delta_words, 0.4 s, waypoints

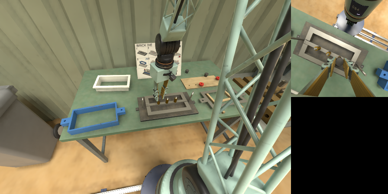R 93 531 485, 0 100 1, -90 1 -44, 32. Base. Head -11 48. Camera 648, 0 74 67, 100 0 0

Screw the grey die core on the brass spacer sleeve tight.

R away 1 ccw 22 open 15 B500500500
